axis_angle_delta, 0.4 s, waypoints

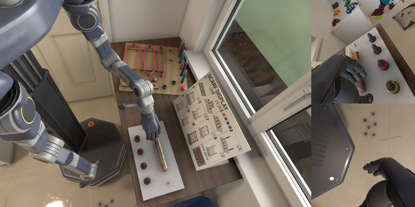R 66 -224 464, -81 12 -58, 50 -38 -78, 96, tips 15 -12 123, 21 106 124, 4 106 125, -13 107 122, -28 104 102. L 404 -7 844, 0 0 -100, -59 80 0, 37, tips 15 -21 124, 21 -73 125, 4 -73 125, -12 -74 122, -27 -76 109. Base. Camera 425 -333 1656, -1 53 -85, 97 22 12

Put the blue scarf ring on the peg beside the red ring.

right position: 0.0 0.0 0.0; rotation: -0.99 -0.09 -0.04 0.1; thumb: 0.0 0.0 0.0
left position: 1.3 14.7 -0.3; rotation: -0.01 0.00 -1.00 3.5; thumb: 0.0 0.0 0.0; middle: 0.0 0.0 0.0; ring: 0.0 0.1 0.0; little: 0.0 0.1 0.0
base: 0.0 0.0 0.0
